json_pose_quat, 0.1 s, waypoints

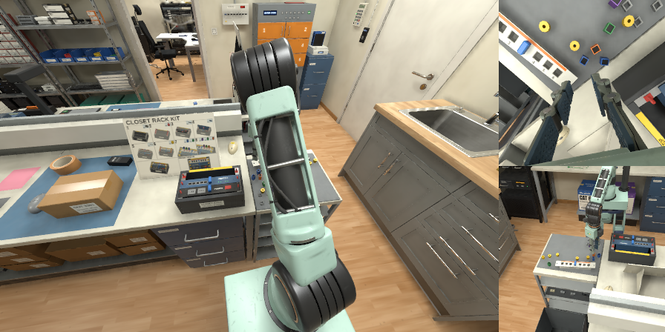R 574 -39 137, 0 1 -100, -86 51 1, 34. Base. Camera -2 118 676, 67 -14 -72, -21 -98 0
{"arm": {"position": [0.574, -0.039, 0.137], "rotation": [0.001, -0.497, 0.868, 0.004], "gripper": 0.034}, "base": [0.000, 0.000, 0.000]}

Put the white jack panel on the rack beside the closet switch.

{"arm": {"position": [0.595, -0.089, 0.124], "rotation": [0.001, -0.281, 0.960, 0.000]}}
